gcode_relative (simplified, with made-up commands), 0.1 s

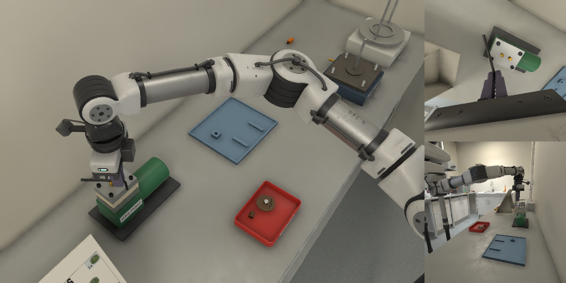R 802 233 187, -1 -1 -100, 55 -84 0, 4. Base. Camera 379 533 866, 36 -55 -75, -82 -57 3

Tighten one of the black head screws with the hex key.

G91 G1 X0.5 Y2.5 Z0.7 A0.4 B0.3 C10.6 S0.0
